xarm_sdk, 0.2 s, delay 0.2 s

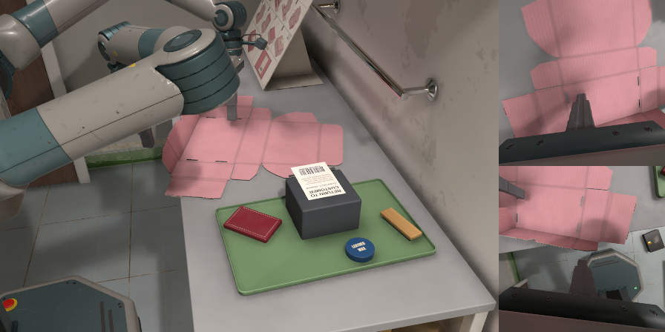R 402 54 816, 7 16 -98, -42 -89 -17, 0. L 638 184 771, -8 -18 -98, -45 -87 20, 0. Base. Camera 364 -959 1412, 22 79 -57, 96 -29 -4
right.set_servo_cartesian([401.8, 54.3, 815.9, -170.0, 0.0, -25.2])
right.set_gripper_position(0)
left.set_servo_cartesian([638.5, 183.6, 771.1, 168.6, -0.6, -27.2])
left.set_gripper_position(0)
base.move(0.0, 0.0, 0.0)

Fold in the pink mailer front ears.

right.set_servo_cartesian([401.2, 54.3, 784.4, -170.0, 0.0, -25.2])
left.set_servo_cartesian([638.4, 183.6, 745.5, 168.2, 0.0, -25.2])
left.set_gripper_position(2)
base.move(0.1, 0.0, 0.0)
